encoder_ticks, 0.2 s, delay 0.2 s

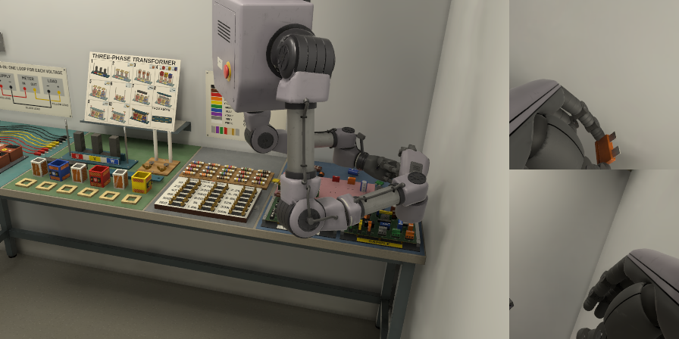R joints -8 13 108 115 -54 -78, 435 -70 270, 38 86 -36, 31 24 92, 20, tips 15 29 124, 22 64 126, 5 65 125, -11 40 66, -27 37 60. L joints 3 -3 86 83 -54 22, 505 13 189, 1 -99 16, -95 4 31, 13, tips 13 -26 124, 22 -64 126, 5 -44 66, -12 -42 59, -27 -39 53. Torso joints 608. Base. Camera -386 -1199 844, 28 86 -42, 95 -30 3
1957,2190,3281,3353,1430,1156,20,15,29,124,22,64,126,5,65,125,-11,40,66,-27,37,60,2086,2015,3028,2994,1431,2296,13,13,-26,124,22,-64,126,5,-44,66,-12,-42,59,-27,-39,53,608,0,0,2048

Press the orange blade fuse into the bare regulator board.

1975,2157,3225,3434,1424,1085,20,15,29,125,22,64,126,5,65,126,-11,40,66,-27,37,59,2088,2009,3012,3118,1401,2376,0,14,-30,123,22,-59,124,5,-44,66,-12,-42,58,-28,-39,54,608,0,0,2048
